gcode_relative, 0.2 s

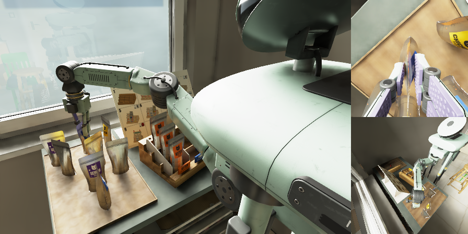R 831 260 114, 0 0 -100, -65 -76 0, 14. Base. Camera -16 352 585, 74 -48 -48, -54 -84 0

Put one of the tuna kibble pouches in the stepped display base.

G91 G1 X0.1 Y-0.1 Z15.7 A0.0 B0.0 C-0.3 S12.9
